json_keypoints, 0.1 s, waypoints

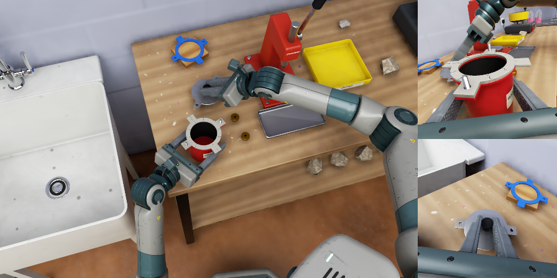R 749 104 47, 45 59 -67, 80 -60 0, 24. L 577 115 43, 69 -67 -25, -70 -72 0, 89. Base. Camera 76 168 1055, 44 -5 -90, -9 -100 1
{"right": {"points": [695.3, 32.9, 127.3, 731.0, 117.4, 46.8, 766.5, 90.5, 46.6]}, "left": {"points": [493.5, 196.2, 73.4, 538.8, 76.3, 42.9, 614.6, 154.3, 42.8]}, "base": [0.0, 0.0, 0.000]}

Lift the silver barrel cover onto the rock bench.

{"right": {"points": [696.9, 31.4, 105.9, 741.4, 109.3, 25.5, 757.5, 97.4, 25.5]}, "left": {"points": [494.8, 196.4, 74.6, 542.6, 80.0, 42.9, 611.9, 150.6, 42.5]}, "base": [0.0, 0.0, 0.001]}
